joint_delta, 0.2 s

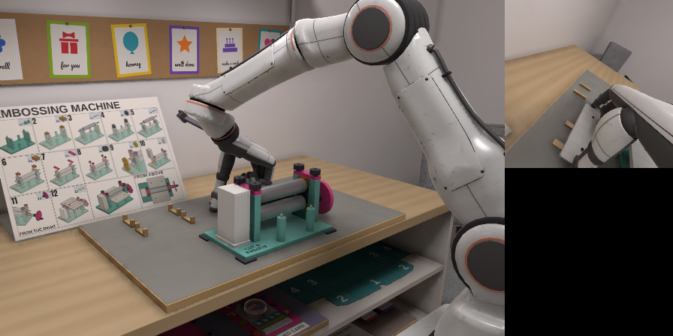R joints -10 29 88 -65 82 93, 697 -29 35, 11 -1 -99, 5 -100 1, 100, tips 21 -16 175, 21 148 176, 9 62 106, -14 57 93, -30 55 85. Torso joints 419. Base. Camera -160 634 415, 75 -61 -27, -63 -78 2

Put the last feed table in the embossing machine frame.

R500501502501496504501t500500500m500500500r500500500l500500500 B500500500
